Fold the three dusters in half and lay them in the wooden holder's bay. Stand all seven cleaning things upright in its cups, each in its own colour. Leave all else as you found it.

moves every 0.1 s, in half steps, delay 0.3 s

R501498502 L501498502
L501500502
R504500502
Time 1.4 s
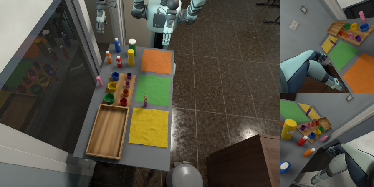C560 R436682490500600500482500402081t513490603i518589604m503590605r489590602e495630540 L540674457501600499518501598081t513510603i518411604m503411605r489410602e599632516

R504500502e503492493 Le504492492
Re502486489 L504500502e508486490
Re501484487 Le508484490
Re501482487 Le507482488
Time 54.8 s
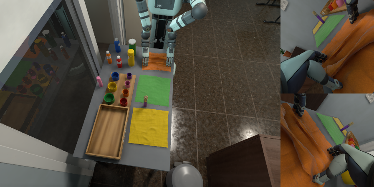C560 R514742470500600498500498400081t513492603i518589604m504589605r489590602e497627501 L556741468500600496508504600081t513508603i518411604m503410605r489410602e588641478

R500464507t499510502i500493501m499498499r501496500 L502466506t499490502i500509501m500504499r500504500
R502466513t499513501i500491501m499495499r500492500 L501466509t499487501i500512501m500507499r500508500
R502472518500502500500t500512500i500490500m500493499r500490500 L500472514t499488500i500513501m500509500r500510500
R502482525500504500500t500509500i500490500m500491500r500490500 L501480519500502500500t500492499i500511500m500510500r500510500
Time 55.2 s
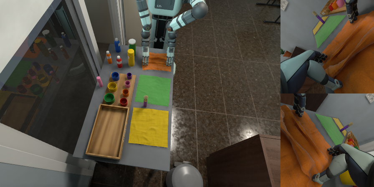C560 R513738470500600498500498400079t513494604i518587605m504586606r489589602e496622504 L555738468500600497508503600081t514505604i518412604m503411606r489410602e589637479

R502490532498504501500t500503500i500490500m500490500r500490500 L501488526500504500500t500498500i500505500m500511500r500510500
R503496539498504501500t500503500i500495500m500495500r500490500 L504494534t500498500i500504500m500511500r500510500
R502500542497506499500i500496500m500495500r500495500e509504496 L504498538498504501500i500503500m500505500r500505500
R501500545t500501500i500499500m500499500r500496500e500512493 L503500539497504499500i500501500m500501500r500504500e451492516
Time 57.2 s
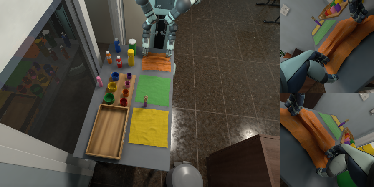C560 R514739491500600496492496400045t513511605i518568605m503568605r490568602e501632500 L556738486499600495515505599045t513489605i518432605m503431605r489431602e564637488

R499508503 L501508502
R499506503 L501506502
hold
R501506502
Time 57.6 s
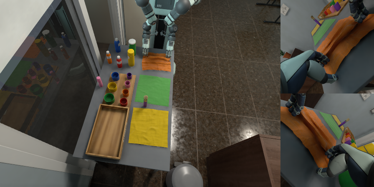C560 R514741492500600496492496400045t513511605i518568605m503568605r490568602e502634499 L556741486499600495515505599045t513489605i518432605m503431605r489431602e564639487

Lt500501500
R501504502
L501504502t500502500
hold
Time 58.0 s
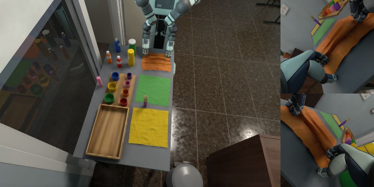C560 R514741492500600497492496400045t513511604i518568605m503568605r490568602e501634499 L556741486499600496515504599044t513489604i518432605m503431605r489431602e565639487

Rt500499500
hold
hold
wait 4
R498504501503500501500t500499501 L501506502503500498500t500502501
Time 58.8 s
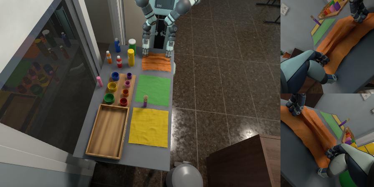C560 R514741492500600497492497400045t512511604i518568605m503568605r490568602e501634499 L556741486499600496515504599045t513489604i518432605m503431605r489431602e564639487

R500506500504500499500 L501506502506500498500
Rt500498501 L501504502t500503500
R499504503 Lt500503500
hold
Rt500498500 L499506503i500499500
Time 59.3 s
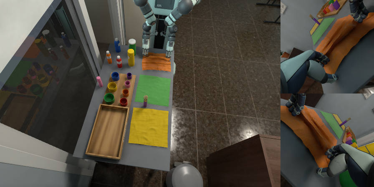C560 R514741491500600499492499400045t512511605i517568605m503568605r490568602e499633499 L556741486499600498515502599044t513489605i518433605m504432605r489431602e568638486

Lm500500501
hold
Rt500498499 Li500498500
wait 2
Rt500499500i500499500r500499500 Li501500500m500500501r500501500
Rt500504500i500496500m500496500r500496500 Lt500497500i500504500m500504500r500504500
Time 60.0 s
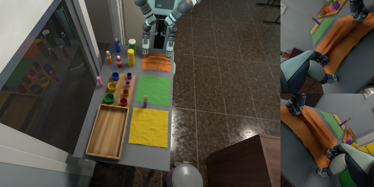C560 R514741492500600499492499400045t513511605i518568605m503568605r490568602e499634499 L556741485500600498515502599046t513491605i517432605m503432605r489431602e567638486

Rt500505500i500495500m500495500r500495500 Lt500496500i500505500m500505500r500505500
Rr500495500 Li500505500r500505500
Rt500505500i500495500m500495500 Li500505500m500500501r500504500
Rt500505500i500495500r500498500 Lt500495500
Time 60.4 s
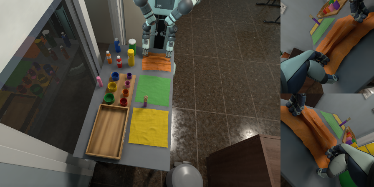C560 R514741492500600498492498400044t513510604i518567605m503567605r490566602e499634499 L556741485500600498515502599045t513491605i518433605m503433605r489434602e567638486

Ri500495500 L502504506
Rt500502500i500498500m500499500r500498500 Lt500495500
Rt501513498i500492499m500497499r500496500 Lt500495500
R501506504t502525494i499485497m500493498 Lt500494499i500503499m500502499r500502500
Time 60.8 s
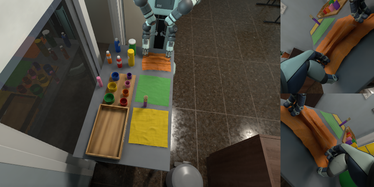C560 R514741491500600498492498400038t513514604i518566606m503562605r490562602e499634499 L556741485500600498515502599042t513490605i518436605m503433605r489438602e567638486

Rt503530490i499480495m500490497r500497500 Lt501481496i500510498m500507499r500503500
Rt501515495i500485497m500493499r500496500 Lt503469491i499517496m500511498r500503500
Rt499498502i500495500r500495500 Lt503469489i499517495m500513498r500503500
Rt498490505m500498501r500494500 L502504506t499512503i500492502m500505501
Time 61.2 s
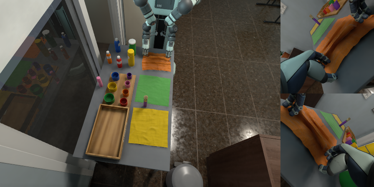C560 R514741491500600498492498400016t514531601i517560605m503558604r490558602e499634499 L556741486500600498515502599037t513485605i518440605m503432605r489439602e567638486

R502504506t499490505i500503502m500498502r500495500 L502504506i501486503r500497500
Rt499492503r500496500 Lm500498502r500496500
Rr500497500 L501506504t499511502i500493501
R501508504t500496501 Lt499511502i500495501
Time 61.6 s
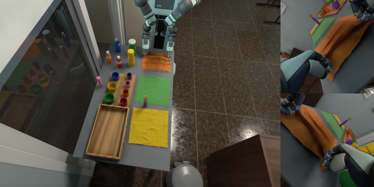C560 R514742491500600498492498400005t513535601i517550603m503554604r490553602e499634499 L556741485500600498515502599012t514468602i517447604m503441604r489443602e567638486

Rt500496501i500502501r500498500 L501506504t499512502m500497502
R500506507t500496501 Lt499513502i500496501
Lt499514501m500496501
Lt499515501
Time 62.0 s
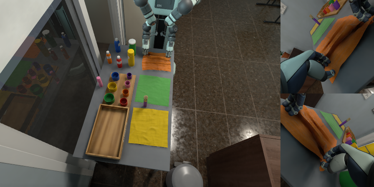C560 R514742491500600497492497400009t513530603i517551604m503553604r490549602e499634499 L556741485500600498515502599023t513476604i518440605m503441605r489439602e567638486

Rt500496501 Lt500515501m500495501
L501506504t500513501
R502506506t500497501 Lt500509501i500499500m500498501r500501500
Rt500501500i501500500m500497500 Lt500499501i500504500m500504501r500505500
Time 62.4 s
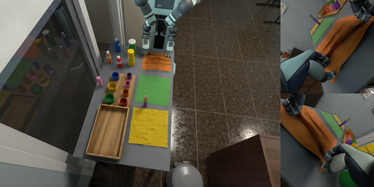C560 R514741491500600498492498400011t513529603i517551605m503553605r490548602e499634499 L556741485499600498515502599029t513481604i517439606m503440605r489439602e567638486

Rt501503500i500499500 Lt500497500i500506500m500505500
L500504507t500496500m500506500r500505500
Lt500495500i500505500m500501500r500504500
Rt500501500r500499500 L501506504t500495500m500501499
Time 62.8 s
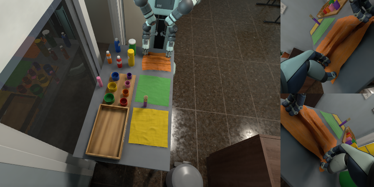C560 R514741491500600498492498400011t513529603i518551605m503553605r490548602e499634499 L556741485500600498515502599028t513481605i517442606m503440606r489442602e568638486

Rt500499500i500501500 Lt500498499m500503499r500502500
R502504506 Lt501483495i500510497m500508498r500505500
Rm500496500 L499506503500500500500t503471489i499517494m500511497
R501506504t501509497i500495499m500493499 L501504504t504466483i499521490m500512496
